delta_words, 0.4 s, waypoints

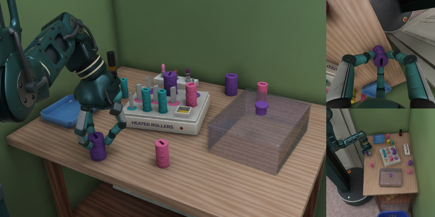R -175 456 697, -17 98 -2, -98 -17 -1, 33, tips 0 -25 153, 21 12 153, -22 13 153. Camera 1309, -3 49 87, 100 5 0

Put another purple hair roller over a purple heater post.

R right 0 close 17t500510495i486492493m514492493
